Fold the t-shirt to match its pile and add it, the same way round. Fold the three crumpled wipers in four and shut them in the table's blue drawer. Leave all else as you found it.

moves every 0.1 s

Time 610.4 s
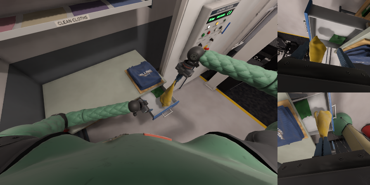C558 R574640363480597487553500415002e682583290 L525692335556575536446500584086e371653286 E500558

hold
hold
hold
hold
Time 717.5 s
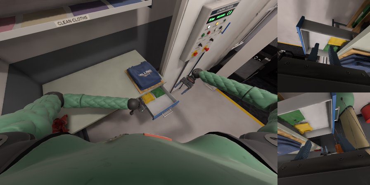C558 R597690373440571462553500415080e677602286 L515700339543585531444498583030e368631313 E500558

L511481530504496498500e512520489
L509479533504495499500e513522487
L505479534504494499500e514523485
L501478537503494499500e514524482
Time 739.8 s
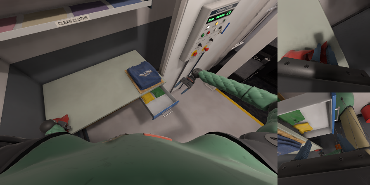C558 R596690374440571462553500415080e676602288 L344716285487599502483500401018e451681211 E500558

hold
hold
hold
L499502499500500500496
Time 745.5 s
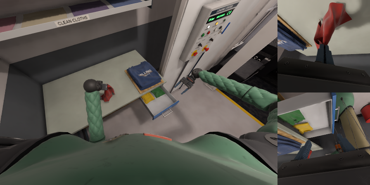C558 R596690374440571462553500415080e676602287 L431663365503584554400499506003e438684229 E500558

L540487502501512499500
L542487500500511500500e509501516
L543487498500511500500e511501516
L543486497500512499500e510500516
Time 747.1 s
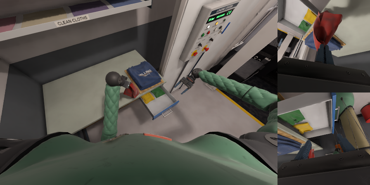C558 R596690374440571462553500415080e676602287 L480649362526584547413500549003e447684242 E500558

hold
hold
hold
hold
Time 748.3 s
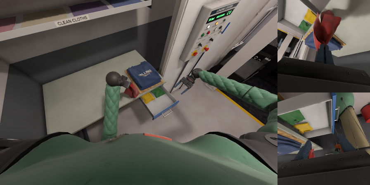C558 R596690374440571462553500415080e676602287 L480649362526584547413500549003e447684242 E500558

hold
hold
hold
hold
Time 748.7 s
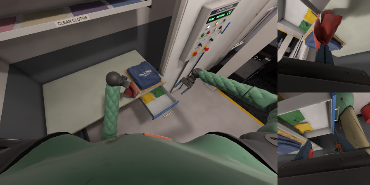C558 R596690374440571462553500415080e676602287 L480649362526584547413500549003e447684242 E500558

hold
hold
hold
hold
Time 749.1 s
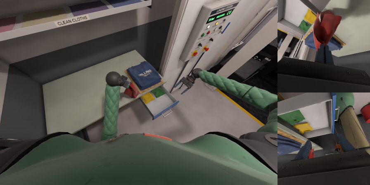C558 R596690374440571462553500415080e676602287 L480649362526584547413500549003e447684242 E500558

hold
hold
hold
hold
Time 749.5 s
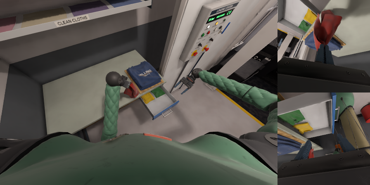C558 R596690374440571462553500415080e676602287 L480649362526584547413500549003e447684242 E500558

hold
hold
hold
hold
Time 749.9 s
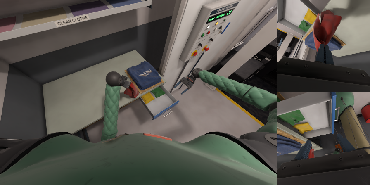C558 R596690374440571462553500415080e676602287 L480649362526584547413500549003e447684242 E500558

hold
hold
hold
hold
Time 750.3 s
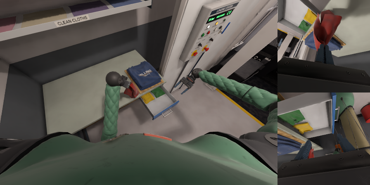C558 R596690374440571462553500415080e676602287 L480649362526584547413500549003e447684242 E500558

hold
hold
hold
L500498499500501500500
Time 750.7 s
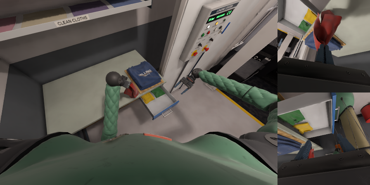C558 R596690374440571462553500415080e676602287 L480649362526584547413500549003e447684242 E500558

L502497500
L505495501500501500500e499500512
L508493502500502500500e498499516
L511491503e498499521
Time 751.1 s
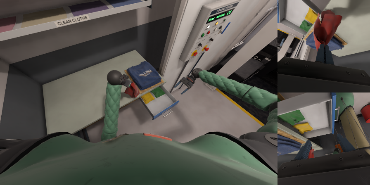C558 R596690374440571462553500415080e676602287 L483647363527585546414500551003e446684245 E500558

L514490504499503500500e499498524
L517488504499504500500e498497528
L520486505499504500500e498496531
L522485504499504500500e498495533
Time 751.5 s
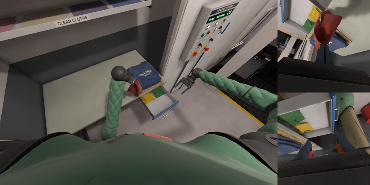C558 R596690374440571462553500415080e676602287 L491642365528585543416500555003e445683254 E500558

L525484504499505500500e498494536
L528482504499506500500e498492540
L530481503499506501500e498491542
L532480502499506501500e499488544
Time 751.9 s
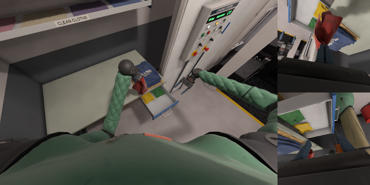C558 R596690373440571462553500415080e676602287 L504636367530587540421500561003e443680268 E500558

L534480500499507501500e499487544
L536479498498508500500e499485546
L536480496498508501500e499483546
L536481495498508501500e498481546
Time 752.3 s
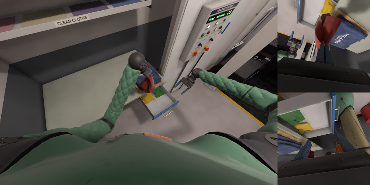C558 R596690373440571462553500415080e676602286 L519628367532588535428499569003e442674286 E500558

L534483493498508501500e496479546
L535484491498508501500e495477546
L537485488498508501500e498475546
L539487485498509501500e501474544
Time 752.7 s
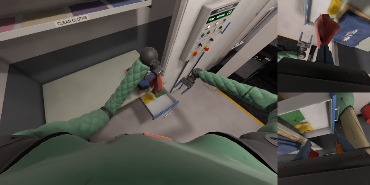C558 R596690373440571462553500415080e676601286 L534622363533590529436500577003e439665304 E500558

L537490483498509501500e499473542
L534494482498509502500e496471541
L528499483498507502500e492470538
L524502483498506501500e490470536
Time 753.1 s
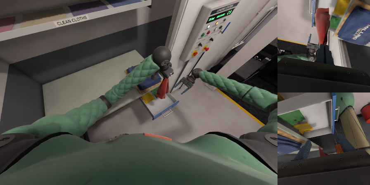C558 R596690373440571462553500415080e676601286 L548621356533592523444499583003e437653321 E500558

L519505484498506501500e489470533
L515508485498505502500e488470531
L511510486498503502500e487470528
L507513489498502502500e485471526
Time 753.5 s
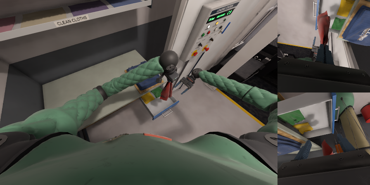C558 R596690373440571462553500415080e676601286 L554626351531593519449499586003e431641333 E500558

L503514491e484473523
L500514493498501501500e484474520
L497514495498500501500e485475518
L495513497498499501500e486477515
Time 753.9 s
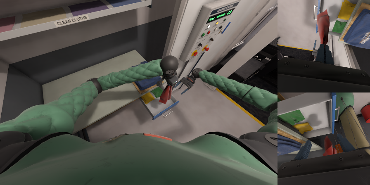C558 R596690373440571462553500415080e676601286 L555632349529594517449500586003e424630342 E500558

L493512498499499501500e488481512
L493508499499499501500e490483510
L493507499499499501500e492484509
L494506500499498501500e494487507
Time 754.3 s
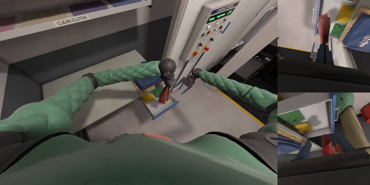C558 R596690373440571462553500415080e676601286 L552636349527595516448500585003e418623346 E500558

L496504500e497492505
L497501499e499495503
L498500499
hold
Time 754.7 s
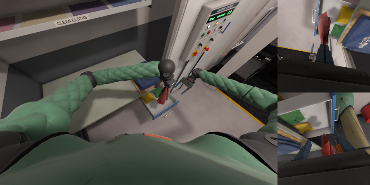C558 R596690373440571462553500415080e676601286 L552638349526595516447500585003e417620347 E500558

hold
hold
hold
hold
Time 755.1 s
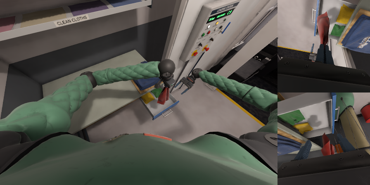C558 R596690373440571462553500415080e676601286 L552638349526595516447500585003e417621347 E500558

L498497498
hold
L499498498
hold
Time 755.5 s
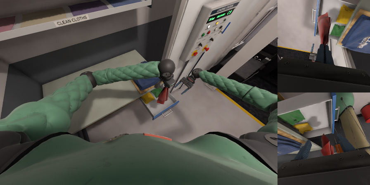C558 R596690373440571462553500415080e676601286 L551637349526595516447500585003e417620347 E500558

hold
hold
hold
hold
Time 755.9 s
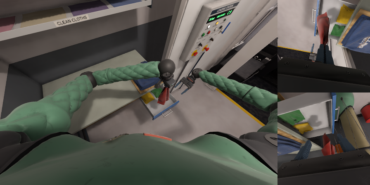C558 R596690373440571462553500415080e676601286 L552637349526595516447500585003e417621347 E500558

hold
hold
hold
hold
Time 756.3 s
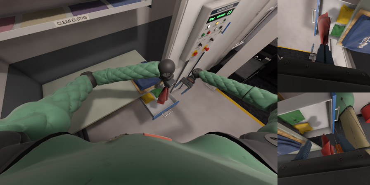C558 R596690373440571462553500415080e676601286 L552637349526595516447500585003e417621347 E500558

hold
hold
hold
hold
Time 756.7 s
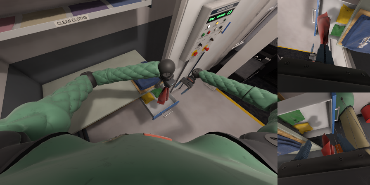C558 R596690373440571462553500415080e676601286 L552637349526595516447500585003e417621347 E500558

hold
hold
hold
hold
hold
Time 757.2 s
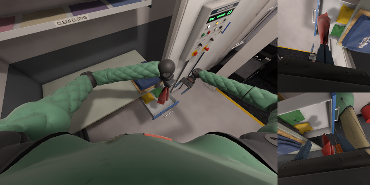C558 R596690373440571462553500415080e676601286 L552637349526595516447500585003e417621347 E500558

hold
hold
hold
hold
R499498499500500501500 L499498499500503500500
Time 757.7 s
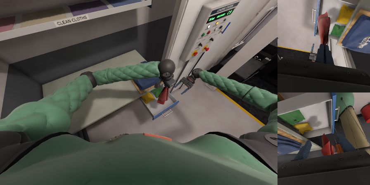C558 R596690373440571462553500415080e676601286 L552637349526595516447500585003e417621347 E500558

R499498499499500501497 L499498499500507500500
R498498499499500502500 L499499499501510500500
R497498499499500502500 L499499499501511500500
R497498499498500502500 L499499498500512500500
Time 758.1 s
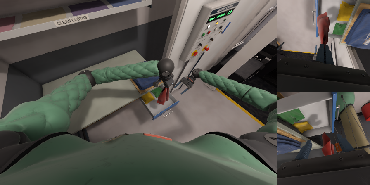C558 R595689373438568461553500415077e676602286 L552637349528595513460500592003e415619348 E500558

R497497499498500503500 L499498498500513500500
R496497499498500503500 L500499499500515500500
R496497499498500503500 L500499499500516500500
R496496499498500503497 L500499498499516500500
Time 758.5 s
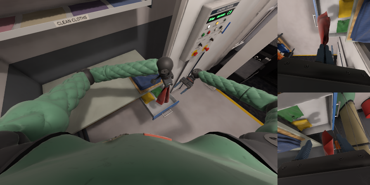C558 R594689373435564459553500415077e675604287 L552638349530595506480500598003e414616349 E500558

R497496499499500503500 L500498498500516499500
R496496499499500503500 L499498499500517499500
R496496499498500503500 L499498499500518500500
R496497499498500503500 L499499499500518500500
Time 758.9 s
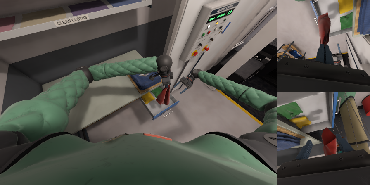C558 R593688373433560457554500416074e674605287 L552637349531595498505500600003e412613351 E500558

R496497499498500503500 L500499499500518500500
R496497499498500503500 L500499499500517500500
R496497499498500503497 L500498498500518500500
R497497499498500503500 L500499498500518500500
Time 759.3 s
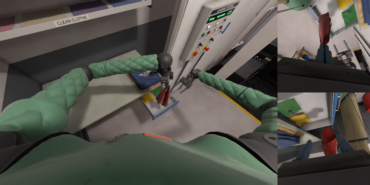C558 R592687373430556456554500416074e673606287 L553638349529595490531500595003e413610352 E500558

R497497499499500502496e494504508 L500499498500518500500
R498498499499500502500e495502507 L500499498500517500500
Re494504507 L499499499500517500500
L499499499500516500500
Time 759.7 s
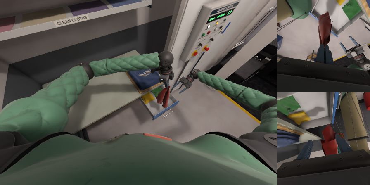C558 R591687373429553455553500416070e672606288 L553638349526595483554500584003e414607354 E500558

L500498498500515500500
L500499498500514500500
L500499499500514500500
L499499499500513500500
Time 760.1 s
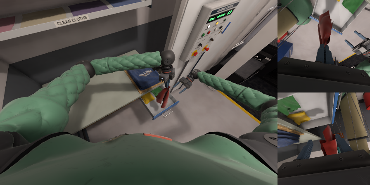C558 R591687373429553455554500416070e672606288 L553638349522595478570501571003e416605355 E500558

L499498499500512500500
L499498499500510500500
L499498498500508499500
L499499498500505499500
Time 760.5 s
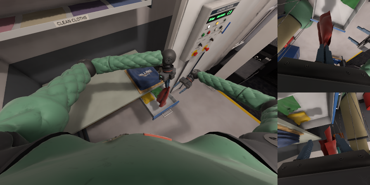C558 R591688373429553455554500416070e672606288 L553638349519595475579500561003e418603356 E500558

hold
hold
hold
hold
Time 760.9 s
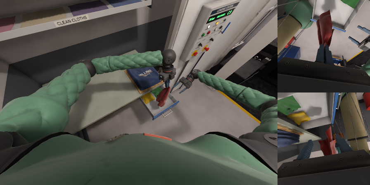C558 R591687373429553455554500416070e672606288 L553638349519595475579500561003e418603356 E500558

hold
hold
hold
hold
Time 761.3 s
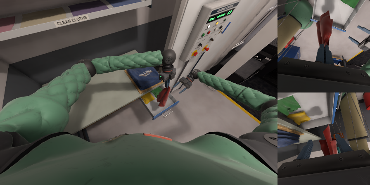C558 R591687373429553455554500416070e672606288 L553638349519595475579500561003e418603356 E500558

hold
hold
hold
hold
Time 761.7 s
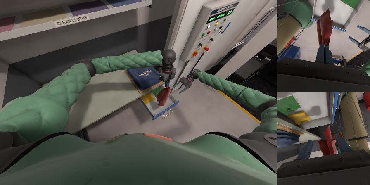C558 R591687373429553455554500416070e672606288 L553638349519595475579500561003e418604356 E500558

hold
hold
hold
hold
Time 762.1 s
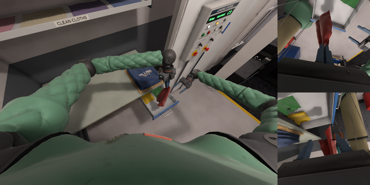C558 R591687373429553455554500416070e672606288 L553638349519595475579500561003e418604356 E500558

hold
hold
hold
hold
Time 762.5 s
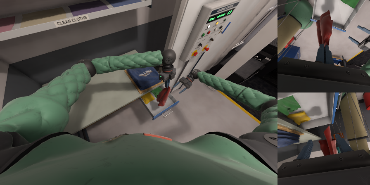C558 R591687373429553455554500416070e672606288 L553638349519595475579500561003e418604356 E500558

hold
hold
hold
hold
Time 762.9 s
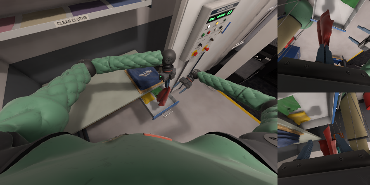C558 R591687373429553455554500416070e672606288 L553638349519595475579500561003e418604356 E500558

hold
hold
hold
hold
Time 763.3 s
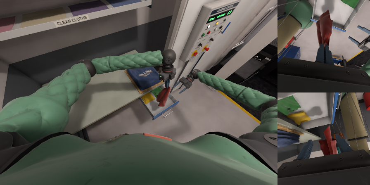C558 R591687373429553455554500416070e672606288 L553638349519595475579500561003e418603356 E500558

hold
hold
hold
hold
hold
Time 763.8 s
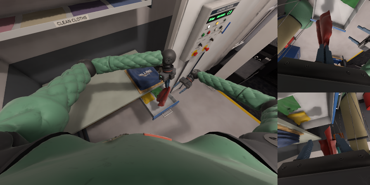C558 R591687373429553455554500416070e672606288 L553638349519595475579500561003e418603356 E500558

hold
hold
hold
hold
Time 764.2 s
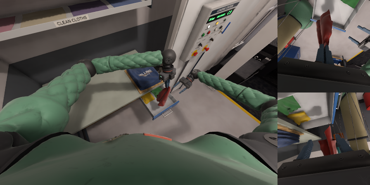C558 R591687373429553455554500416070e672606288 L553638349519595475579500561003e418603356 E500558

hold
hold
hold
hold
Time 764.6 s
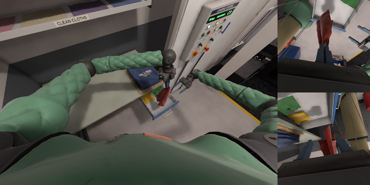C558 R591687373429553455554500416070e672606288 L553638349519595475579500561003e418603356 E500558

hold
hold
hold
hold
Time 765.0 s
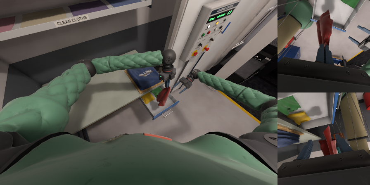C558 R591687373429553455554500416070e672606288 L553638349519595475579500561003e418603356 E500558

hold
hold
hold
hold
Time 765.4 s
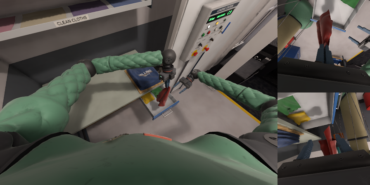C558 R591687373429553455554500416070e672606288 L553638349519595475579500561003e418603356 E500558

hold
hold
hold
hold
hold
